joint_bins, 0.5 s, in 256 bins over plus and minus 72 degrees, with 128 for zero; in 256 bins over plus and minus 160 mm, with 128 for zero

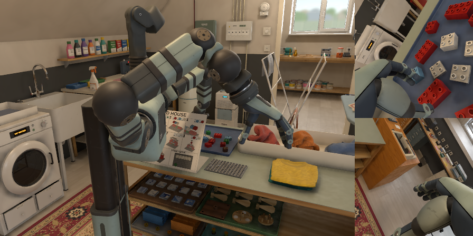R joints 170 59 50 103 84 -20 -53, 435 -356 442, 0 0 -100, 100 0 0, 81, tips 13 -10 103, 18 89 104, 3 90 105, -11 90 102. L joints 122 36 -42 104 18 -18 91, 168 610 66, -2 -1 -100, 85 -53 -1, 44, tips 12 -11 104, 20 -68 106, 5 -68 105, -8 -34 55. Torso joints 795. Base. Camera 311 -975 701, -12 94 -31, 99 12 -2

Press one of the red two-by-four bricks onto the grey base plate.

128 128 128 128 128 128 128 255 128 128 128 128 128 128 128 128 128 128 128 128 119 133 135 126 128 135 131 141 128 128 128 128 128 128 128 128 128 128 128 128 128 128 128 128
